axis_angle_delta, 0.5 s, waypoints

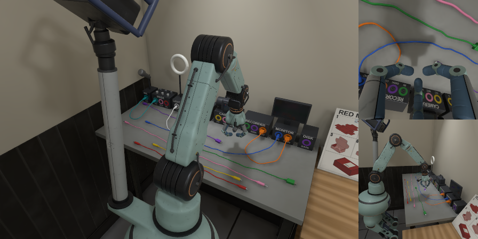R 469 -6 96, 13 1 -99, 19 98 4, 21, tips 0 -19 133, 16 9 133, -16 9 133. Base. Camera -437 -279 786, 70 46 -54, 52 -85 -4

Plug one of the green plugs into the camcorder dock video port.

position: -5.7 12.2 -0.9; rotation: -0.05 0.17 0.98 35.0; thumb: 0.0 0.0 0.0; index: 0.1 0.1 0.0; middle: 0.0 0.0 0.0
base: 0.0 0.0 0.0
